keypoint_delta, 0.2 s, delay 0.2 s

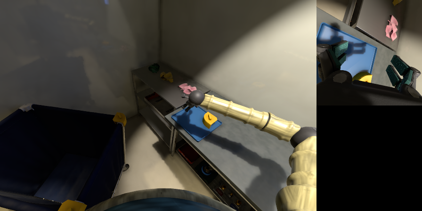R 240 611 705, 11 74 66, 70 -53 48, 108. Base. Head -5 42. Camera 766, 0 67 74, 100 0 0

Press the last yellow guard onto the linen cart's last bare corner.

R582484510468506453542586388 B500500500 E500500
